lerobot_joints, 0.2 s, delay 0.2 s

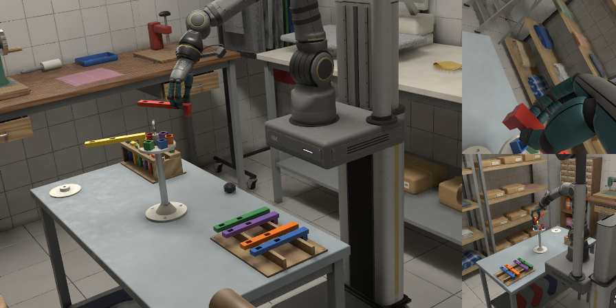R joints -6 -2 -19 116 36 37 -65, 479 -20 326, 8 -4 -100, 89 46 5, 15, tips 13 25 104, 18 53 105, 4 53 105. Torso joints 580. Base. Camera 1199 1418 775, -48 -81 -35, -84 54 -9
{"j1.pos": -6.3, "j2.pos": -1.6, "j3.pos": -19.0, "j4.pos": 115.5, "j5.pos": 36.5, "j6.pos": 37.2, "j7.pos": -65.1, "grip.pos": 18, "thumb_x.pos": 12.8, "thumb_y.pos": 25.5, "thumb_z.pos": 104.0, "index_x.pos": 18.0, "index_y.pos": 52.5, "index_z.pos": 105.1, "middle_x.pos": 4.0, "middle_y.pos": 53.3, "middle_z.pos": 104.8, "t1.pos": 580.4, "forward.pos": 0.0, "left.pos": 0.0, "turn_left.pos": 0.0}

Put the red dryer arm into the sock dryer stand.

{"j1.pos": -0.7, "j2.pos": 9.6, "j3.pos": -23.4, "j4.pos": 104.5, "j5.pos": 33.4, "j6.pos": 32.2, "j7.pos": -51.3, "grip.pos": 1, "thumb_x.pos": 14.5, "thumb_y.pos": 41.6, "thumb_z.pos": 98.4, "index_x.pos": 17.2, "index_y.pos": 40.8, "index_z.pos": 101.2, "middle_x.pos": 4.1, "middle_y.pos": 47.5, "middle_z.pos": 102.3, "t1.pos": 580.4, "forward.pos": 0.2, "left.pos": -0.2, "turn_left.pos": 0.0}
